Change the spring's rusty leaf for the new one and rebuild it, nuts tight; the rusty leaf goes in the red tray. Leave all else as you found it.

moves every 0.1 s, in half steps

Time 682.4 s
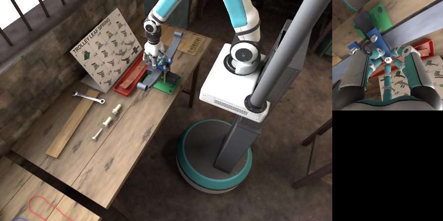C557 R480724475500600500403500525033t500475646i523493647m514520646r486520646l477492647e539581452

R503498501500396500500
R503498501500396500500
R504500501500396500500
R504500501500396500500
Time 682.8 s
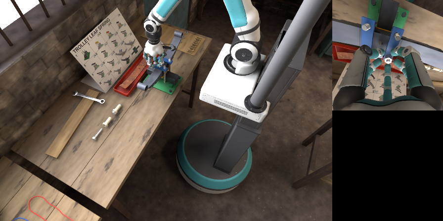C557 R480724475500600500414500448033t500475646i523493647m514520646r486520646l477492647e539581452

R502498499500394500500
R502498499500394500500
R503498501500396500500
R503498501500396500500
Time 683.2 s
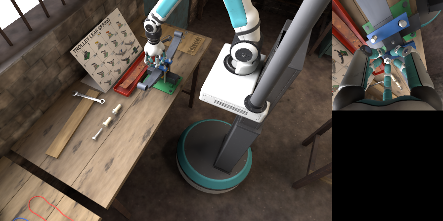C557 R480724475500600500478500403033t500475646i523493647m514520646r486520646l477492647e539581452

R503498501500394500500
R503498501500394500500
R503498501500396500500
R503498501501400502500
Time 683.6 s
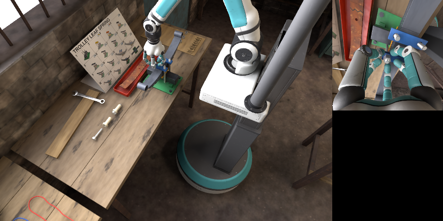C557 R480724475500600500554500416033t500475646i523493647m514520646r486520646l477492647e539581452

R503498501501410502500
R504498501500432500500
R504500501500466500500
R503500501500490500500
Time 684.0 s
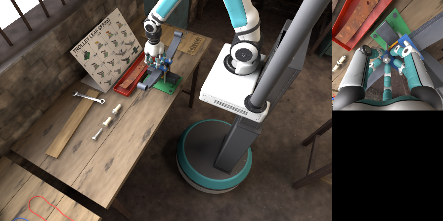C557 R480724475500600500583500445033t500475646i523493647m514520646r486520646l477492647e539581452

hold
hold
R502498499500502500500t500502500i497501500m499498500r501498500l503501500
R502498499500504500500t500506500i495501500m497495500r503495500l505502500
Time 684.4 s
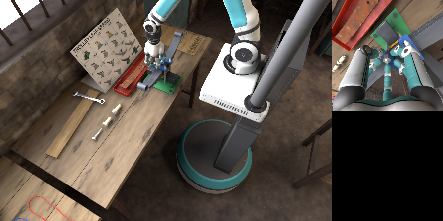C557 R480724475500600500583500444031t500476646i522493647m513520646r486519646l478492647e539581452

R503498501t500509500m495492500r502496500l505502500
R503498501500504500500t500505500i495502500m498496500r503496500l505502500
Rt500505500i495502500m497496500r503496500l505502500
R503498501501502502500i495502500m498497500r503496500
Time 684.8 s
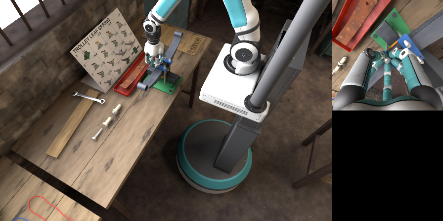C557 R480724475500600500582500442018t500484647i517495647m510514647r490514647l483494648e539581452

R503498501501504502500t500502499i497501498m498497498r502498498l504502497
R504498501500510500500t500505497i494502496m496494496r504495496l508503495
R504498501500544500500i494502495m496494495r504494495l509502494
R504498501500582500500t500506496i494502496m496494496r504494496l510503494
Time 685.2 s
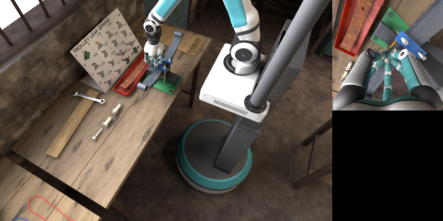C557 R480724475500600501565500424014t500485646i513495645m509510645r492514645l484495646e539581452

R503498501498598501500r503493496l510502495
R503496501498600501500i496504497m493497497r501492496
R504496501500600500500i496506497r500490496l509499496
R504498501500602500500m489499496l509497496
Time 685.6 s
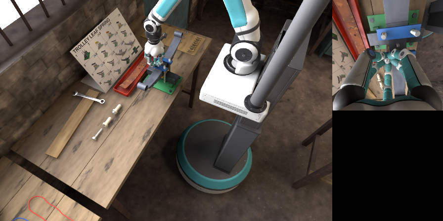C557 R480724475500600500495500400013t500485645i513496644m509510645r492513645l484499646e539581452

R503498501500602500500r501492496l511494495
R503498503500602500500t500507497i495504497m493496496r501491496l513493495
R502498506500602500500t500508496i493505496m492495495r501489495l516491493
R501498504500602500500t500508496i493506495m490494494r499486494l516498492
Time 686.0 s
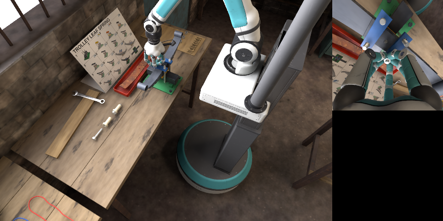C557 R481724474500600500427500432014t500486645i512495644m511510645r496517645l487491646e539581452

R501498504500602500500i493507495m488495494r497483493l515502492
R499498504501602502500i492503495m489496495l512509492
R500498506501602502500t500507496m491494494r500483492l508511494
R502498506500600500500r498484493
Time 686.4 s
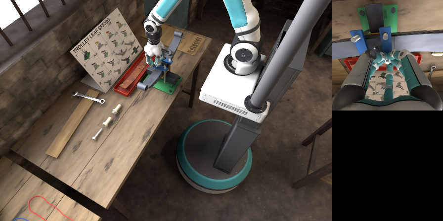C557 R480724474500600500400500502013t500488644i511494643m511509645r497516645l487494645e539581452

R502498506500600500500i493505495m488496494r495482493l510507493
R500498506500602500500t501507496i494507495l511504493
R500498506501604502500t501507496i495509496m485499495l513501493
R499498504501604502500t500506497m482502495l514498493
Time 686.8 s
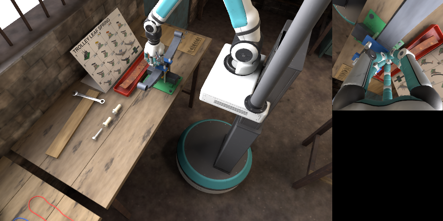C557 R481724474500600500430500571013t500488644i511493644m515505644r487509644l489496644e539581452

R500498506501602502500i494511495m480503495r506483490l512498494
R501498508500602500500i494504496m480500493r512494494l510501495
R500498506500598500500t500505497i492504495r512499497l508502496
R501498508501592502500t501504497i494505496r512500496l507507495
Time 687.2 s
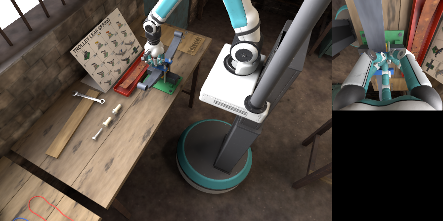C557 R480724474500600500496500600012t500488644i510492643m515506644r488505643l490494644e539581452

R501498510501572502500t500505497i496505497r512497494
R503498509500538500500i497507497r511495494
Ri493508495m480503495r509495495l512502493
Rm480504495l512501492
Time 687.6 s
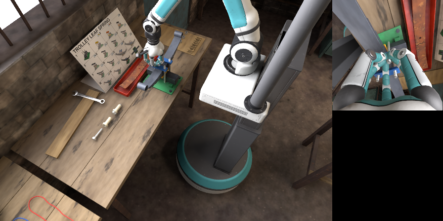C557 R480724474501600499521500598012t500488644i511491644m516503644r488507643l490495644e539581452

hold
R503498501500500500500r510494494l512501493
Rr510493494l512500493
Rm480504495r510493494l510503494
Rr510492493l508505494
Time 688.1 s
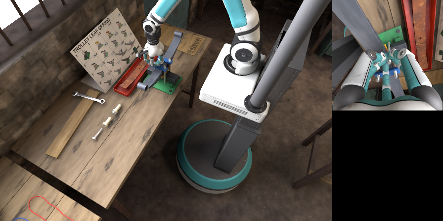C557 R480724473501600499521501598012t500489644i511492644m516504644r488508643l492494643e539581452

R503498501
Rr509492493
hold
Rt500503497i493506495m486497494r510495495l504506496
R503498501
Rl503506496
Rt500502498i494506495
hold
Rm490494494r509493495l503505497
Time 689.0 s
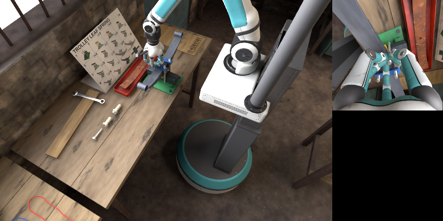C557 R480724473501600499522500598013t500489643i511493643m516505644r488509644l491496642e539581451

R504498507t500500499i497506497m492496495r507495496l500504499
R505498513501498502500t500493502i505503501m497502499r503501500l492502502
R505498513501496502500t500488503i511502503m501509501r498507502l485500504
R503498509501496502500t500488503i512501504m502512503r497510503l485498505
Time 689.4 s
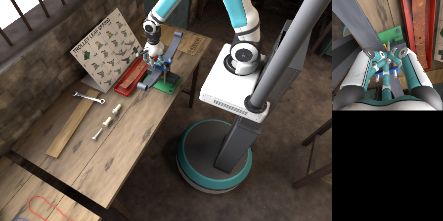C557 R480724474500600500520500598018t500483644i515493644m517507644r488510644l484497644e539581452

R504498505501496502500i509501503m502509502r497510503l489498504
R503498501500494500500t500497501m498508502r499505502l495498502
R502498499500466500500i501500500r501502501l500499500
R502500499500426500500i500499500r501500500
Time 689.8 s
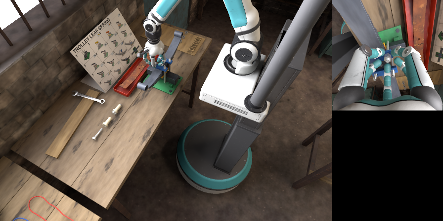C557 R480724475500600500508500600032t500475646i524494647m515518647r486519647l474495647e539581452

R504498501500402500500t500501500i499499500l502499500
R503498501500396500500m499500500l502499500
R503498501500394500500
R503500501500394500500
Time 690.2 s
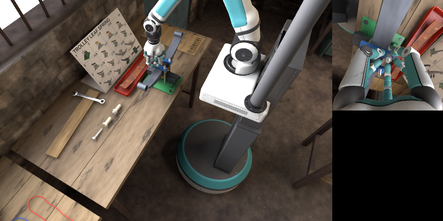C557 R480724475500600500436500577031t500476646i523493647m514519647r486519647l476494647e539581452

R503498501500396500500
R503498501500396500500l501499500
R502498499500396500500i499500500
R502498499500396500500
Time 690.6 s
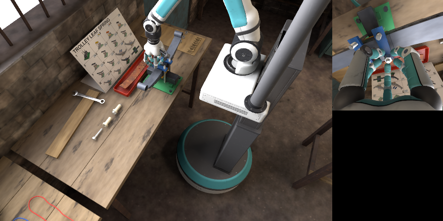C557 R480724475500600500400500508031t500476646i523493647m514519647r486519647l477493647e539581452

R503498501500396500500
R503498501500396500500
R504498501500398500500
R504498501500408500500
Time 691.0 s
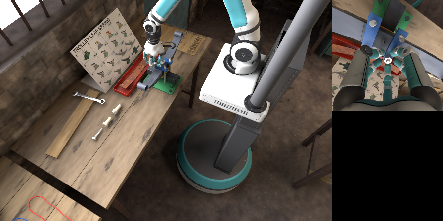C557 R480724475500600500424500435031t500476646i522493647m514519647r486519647l477493647e539581452

R503500501500426500500l501500500
R503500501500458500500
hold
hold
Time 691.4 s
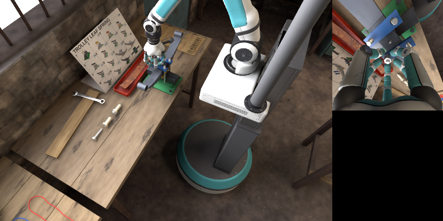C557 R480724475500600500451501413031t500476646i522493647m514519647r486519647l478493647e539581452

Ri499500500l501500500
Rt500503501i495501500m497497500r503497500l504502500
R503498501498502501500t500507501i494501500m497496500r503496500l506502500
R503498501498504501500t500505500i494502500m497496500r503496500
R503498501500504500500t500506500i495502500m497495500r503495500l505502500
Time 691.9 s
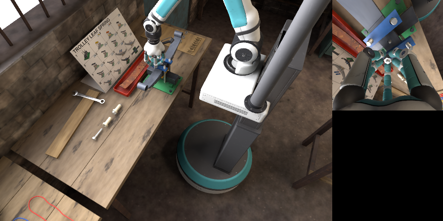C557 R480724475500600500450500413022t500481647i517494647m511516647r489516647l483494647e539581452

Rt500503498i495502498m497496498r503496498l505501498
R502498499500502500500t500506497i492503495m495493495r505493495l509503495
R503498501501504502500t500509495i488504492m492489492r508489492l513504492
R503498501501508502500t500509495i486505491m491488491r509488491l514505491
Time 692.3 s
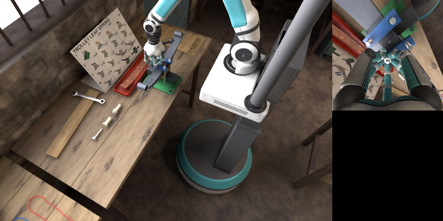C557 R480724475500600500448500415015t500486645i513495646m510513646r491513646l486495646e539581452

R503496501500526500500i487505492m491489492
R503496501500544500500t500507496r508489492
R503496501500548500500l513503492
R504496501500540500500i488507492m489490492r506488493l513501493
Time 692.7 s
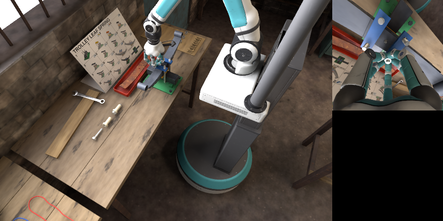C557 R480724475500600500427500432014t500486645i513493645m511511646r493514645l486498645e539581452

R503496501500524500500i488508492m488491492r505487493l514500493
Ri489509492r504486493l514498492
R503496501
Ri489510492m488492493r503486493l515497492
hold
Ri489511492r502486493l515495493
R503494501
Ri490512492r501485493
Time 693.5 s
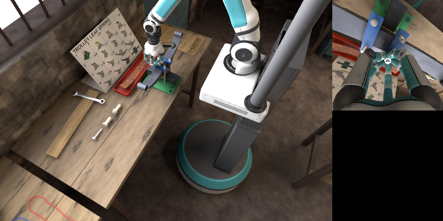C557 R480724475500600500421501439014t500486645i513493646m509512646r493513646l486497646e539581452

Ri489513492l516495492
R503494503
hold
Rt500509495i488504493m491492493r503488493
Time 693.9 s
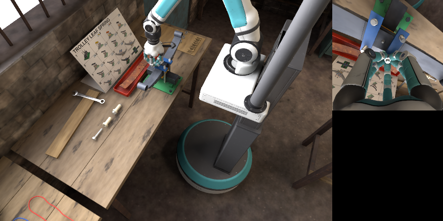C557 R480724475500600500421500439013t500485645i514501645m508512645r491512645l486496646e539581452

R505496502500518500500
R505496502500548500500i488501493
R505496502500568500500
R505496502501574502500
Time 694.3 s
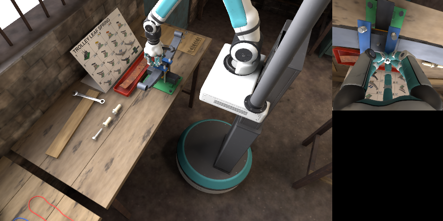C557 R480724474500600500404500472013t500487645i513498645m509511645r493514646l490489645e539581452

R503496503501576502500i488502493r502485492l510507493
R502496506500576500500i489504493l509510493
R502496506498576501500t501507496r499482492
R501496504500576500500t501507496i489507493m486496493r501481491
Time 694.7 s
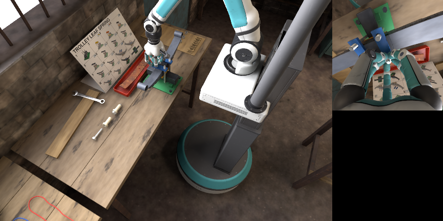C557 R481724475500600500404500527014t500488644i513494645m514508645r489511645l488494645e539581452

R501496504500576500500m483496492r506487492l512505493
R499496504501576502500m481498492r507487492l512503493
R498496507501576502500t500505497i491507494r512493493l512504493
R498496507501576502500m480498492r513495494l512502493
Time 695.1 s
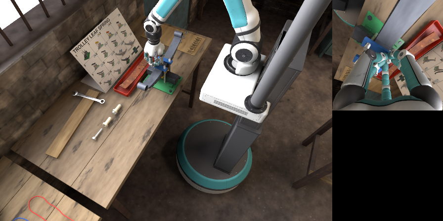C557 R480724474500600500433500574012t500488644i512494645m512510645r487507644l489495644e539581452

R500496506500576500500i490507493m482497492r513496494
R500496506500574500500i490508493r512496495l512501493
R500498506501574502500i491510493
R500498506501576502500i492512494r510493494l513498493
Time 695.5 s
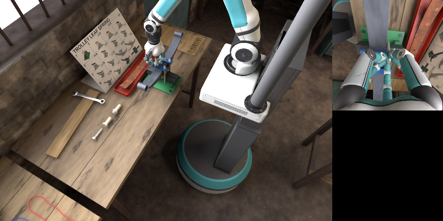C557 R481724474500600500482500598013t500488644i511491645m516507645r491511645l489497644e539581452

R500496506501576502500
R498498507500576500500i493515494r507490494l513495493
R499498509500578500500i495516494r505489494
R503498508501578502500i496515495r506487493l512503493
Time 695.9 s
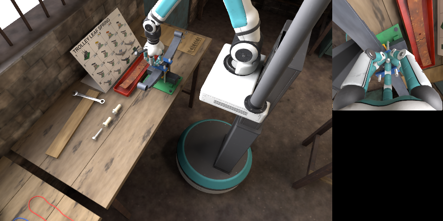C557 R480723474500600500538500593013t500486645i513495646m510509644r491513646l490490645e539581452

R506500504500576500500t500505497i492511493m484498494r508485490l510509493
R506500504500576500500r507486491
R506502504500576500500t500506497
R508502504500576500500i492510494l515504491
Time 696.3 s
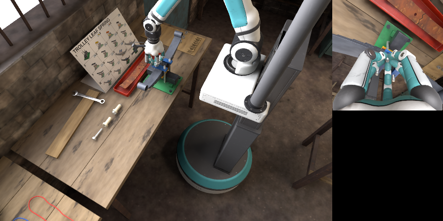C557 R480723475499600500581501558011t500486645i512499644m504512643r493511645l486495646e540581452

R507504502500576500500t500507496i492506495m491497496r505488493
R505508502499574498500t500505498i499499501m502495499r499499500l512503493
R503510501499574498500t500499501i496497499m503496500r502499499l505502498
R503510501500576500500t500500501i495499498m502495499r503498498l506502497
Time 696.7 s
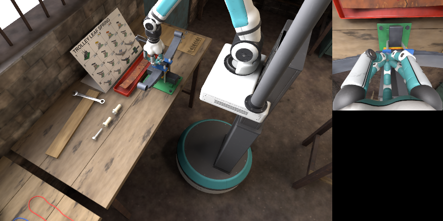C557 R480722475500600500600500506007t500489644i511498644m505510644r492509644l488497644e540580451

R505510502500558500500t500501499i493500496m499495497r504496497l507501496
R505512502499528498500t500503498i493501496m498494497r504495496l508501496
Rt500504498i492502495m497494496r504494496l509501495
Rt500504498i491503495m496493496r505493496l511501495
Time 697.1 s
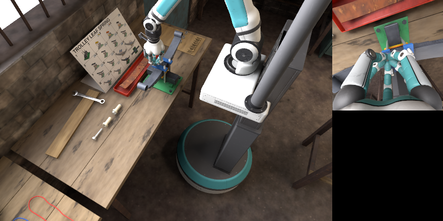C557 R480722475500600500599500487006t500489643i511497644m506509643r494510644l488498644e540580451

Rt500504498i490503494m495493495r505492495l511501494
R501500502500500500500
hold
hold
hold
R503498501
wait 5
Rr504492495
Rm496493495r503492495
Rr504492495l511502494
R503504501t500501499i494502496m499496497r501496497l507500496
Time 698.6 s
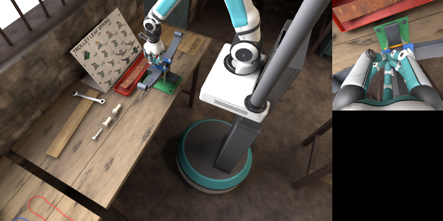C557 R480722475500600500599500487006t500489643i511497644m506509643r494510644l488498644e540580451

R505510502500498500500t500493502i504499501m504504501r496503501l497497500
R505512502500496500500t500488503i511496503m509510503r491509503l490495502
Rt500486504i513495504r491510504l488495503
R503508501500496500500t500489502i513495503r492510503l487495503
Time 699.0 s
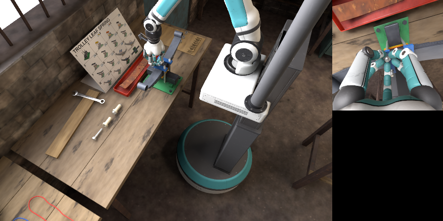C557 R480723475500600500599500488025t500479646i518494646m513516646r487516646l482494645e540581452

R503500501500494500500t500496501i506498501r497504501l493497502
Ri501500500l498499501
Rt500501500m500501500r501500500l501500500
hold
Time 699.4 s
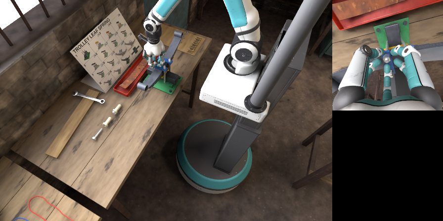C557 R480723475500600500600500491034t500475647i523492647m515519646r485520647l476492647e539581452

hold
Rt500501500
hold
R502502499
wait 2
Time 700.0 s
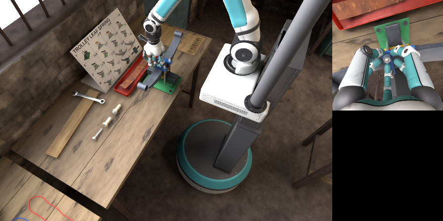C557 R480724475500600500600500491033t500476647i523492647m515520646r485520647l476492647e539581452

hold
R504498501500498500500
R504498501500490500500
R503498501500454500500
R503498501500416500500
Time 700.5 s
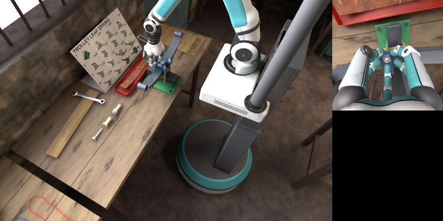C557 R480724475500600500600500507033t500476647i523492647m515520646r485520647l476492647e539581452

R503498501500398500500
R503498501500394500500
R503498501500394500500
R503498501500396500500
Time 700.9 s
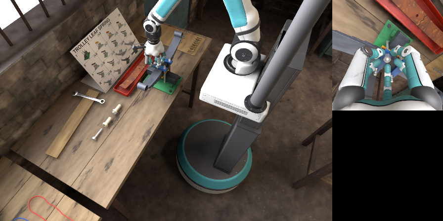C557 R480724475500600500565500576033t500476647i523492647m515520646r485520647l476492647e539581452

R503500501500396500500
R502500499498394501500
R504498499498394501500
R503498501500396500500
